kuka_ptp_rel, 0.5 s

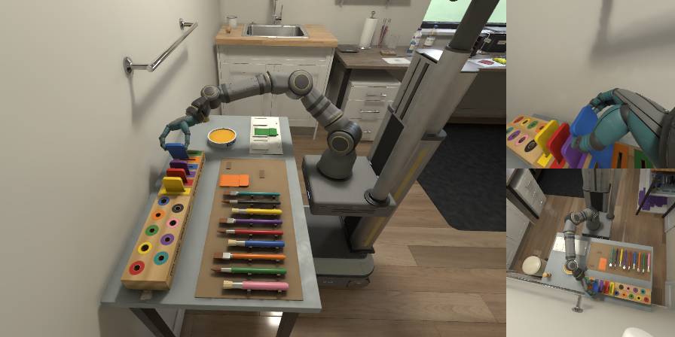R joints 33 48 54 69 24 37 -3, 648 151 136, -5 85 -53, 100 7 1, 51, tips 13 7 105, 20 71 105, 5 71 105. Torso joints 329. Base. Camera 393 747 577, 1 -75 -66, -100 -3 1

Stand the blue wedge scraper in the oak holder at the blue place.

PTP_REL {A1 11.89, A2 12.24, A3 14.59, A4 9.47, A5 12.01, A6 -6.79, A7 -11.91}
GRIP(36.4)
